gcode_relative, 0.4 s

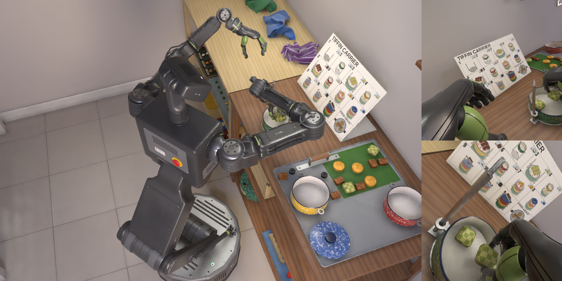R 467 -185 915, -9 -12 -99, 81 -58 0, 20, tips 14 22 124, 16 70 126, 7 45 64, -10 42 57, -22 41 52. L 607 40 1067, -23 -39 -89, -60 78 -19, 60, tips 15 -9 125, 21 -85 125, 4 -84 125, -12 -85 122, -27 -87 109. Base. Camera -630 -669 2286, 47 38 -80, 59 -81 -4

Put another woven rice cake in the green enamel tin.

T1 G91 G1 X-1.7 Y0.2 Z-9.6 A0.0 B0.0 C0.0 S5.1
